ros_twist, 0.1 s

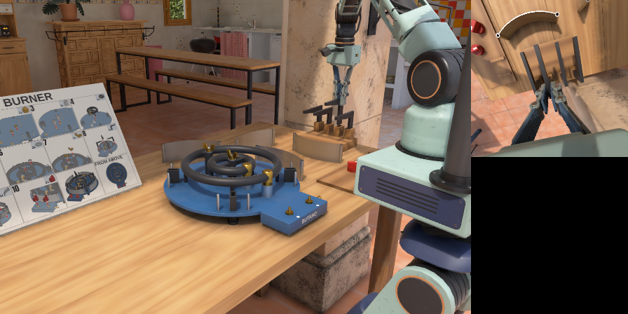R 532 -344 163, 0 -3 -100, 99 12 0, 7. Base. Camera -341 820 462, 73 -59 -34, -63 -78 0

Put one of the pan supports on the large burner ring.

twist: {linear: {x: 0.011, y: 0.150, z: 0.045}, angular: {x: 0.00, y: -0.02, z: 0.26}}
gripper: {position: 0.000}
cmd_vel: {linear: {x: 0.000, y: 0.000}, angular: {z: 0.00}}
